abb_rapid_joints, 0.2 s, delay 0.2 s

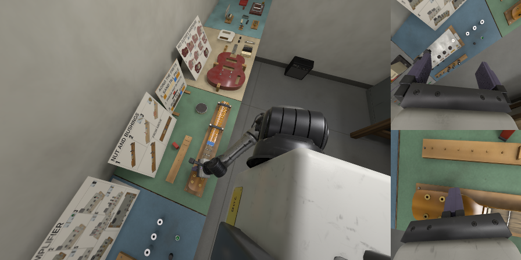R joints -18 40 -52 117 -26 -50 -119, 226 -170 71, 59 16 -79, 27 -96 0, 0. L joints 38 113 -31 144 -74 63 -9, 293 376 534, 25 -16 -95, -74 -67 -8, 94. Torso joints 693. Base. Head -69 66. Camera 182 -56 889, 15 -39 -91, -93 -36 0
T_ROB_R: MoveAbsJ [-17.8,40.4,-52.2,116.5,-25.8,-49.9,-119.1], vmax, fine, tool0;
T_ROB_R: g_MoveTo 0.0;
T_ROB_L: MoveAbsJ [37.6,113.2,-30.8,143.8,-74.1,63.2,-8.6], vmax, fine, tool0;
T_ROB_L: g_MoveTo 94.0;
Set_torso [693.1];
Set_base [0.0,0.0,0.0];
Set_head [-68.7,65.5];

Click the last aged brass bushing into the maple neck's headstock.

T_ROB_R: MoveAbsJ [-18.2,39.5,-52.3,113.9,-27.4,-48.0,-117.9], vmax, fine, tool0;
T_ROB_L: MoveAbsJ [37.8,113.4,-31.0,143.8,-73.8,63.2,-8.8], vmax, fine, tool0;
Set_base [0.0,0.1,0.0];
Set_head [-68.6,65.5];
